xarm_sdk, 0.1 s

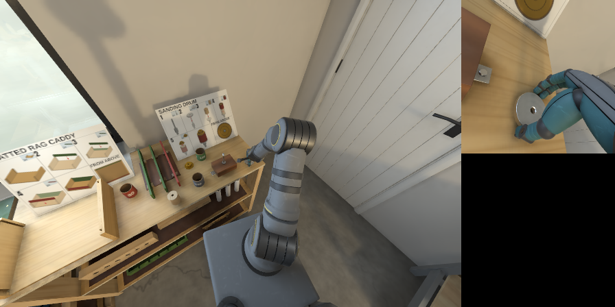R 496 -140 12, 1 0 -100, 94 -34 1, 57, tips 13 4 104, 20 74 105, 5 75 105. Base. Camera 12 134 726, 61 -20 -77, -32 -95 0
arm.set_servo_cartesian([495.8, -140.4, 11.5, 179.6, -0.1, 70.1])
arm.set_gripper_position(605)
arm.move_thumb(12.9, 4.4, 104.2)
arm.move_index(19.9, 73.9, 105.5)
arm.move_middle(5.2, 74.8, 104.8)
base.move(0.0, 0.0, 0.0)

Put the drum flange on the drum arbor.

arm.set_servo_cartesian([495.7, -140.3, 9.4, 179.7, -0.1, 70.0])
arm.set_gripper_position(404)
arm.move_thumb(12.8, 10.7, 104.2)
arm.move_index(19.9, 69.5, 105.5)
arm.move_middle(5.2, 69.3, 104.8)
